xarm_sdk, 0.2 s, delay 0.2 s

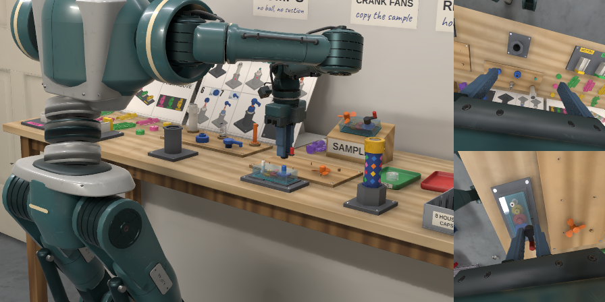R 404 -230 82, 0 0 -100, 100 0 0, 18. L 410 198 305, 0 0 -100, 0 100 0, 110. Base. Camera -1061 -1267 562, 74 62 -26, 64 -77 1
right.set_servo_cartesian([403.9, -229.6, 81.7, 179.8, 0.0, 90.1])
right.set_gripper_position(138)
left.set_servo_cartesian([410.1, 198.0, 305.1, -179.9, 0.0, -179.9])
left.set_gripper_position(850)
base.move(0.0, 0.0, 0.0)

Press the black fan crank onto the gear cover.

right.set_servo_cartesian([383.9, -243.6, 74.9, 180.2, 0.1, 90.1])
right.set_gripper_position(1)
left.set_servo_cartesian([410.1, 198.1, 305.0, -180.0, 0.0, -179.9])
